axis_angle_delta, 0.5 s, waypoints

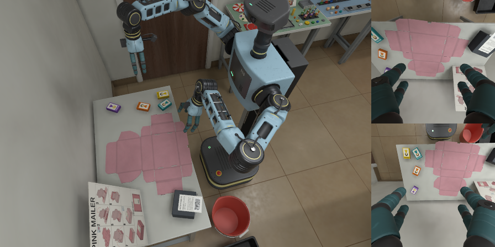R 554 -128 1326, 5 0 -100, 2 100 0, 94, tips 19 -55 131, 19 56 132, -19 56 132, -19 -56 132. L 402 106 1146, 37 -2 -93, 1 100 -2, 94, tips 19 55 131, 19 -56 131, -19 -56 131, -19 56 131. Base. Camera 541 646 2016, -13 -51 -85, -97 26 -1

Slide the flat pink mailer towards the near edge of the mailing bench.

right position: -0.7 0.3 -11.5; rotation: 0.18 -0.96 -0.19 11.3; gripper: 6.7; thumb: 0.0 0.9 0.0; index: 0.0 -0.9 0.0; middle: 0.0 -0.9 0.0; ring: 0.0 0.9 0.0
left position: 6.4 5.0 -8.1; rotation: -0.38 -0.91 -0.14 7.8; gripper: 7.5; thumb: 0.0 -1.1 0.0; index: 0.0 1.1 0.0; middle: 0.0 1.1 0.0; ring: 0.0 -1.1 0.0
base: 0.0 0.0 0.0
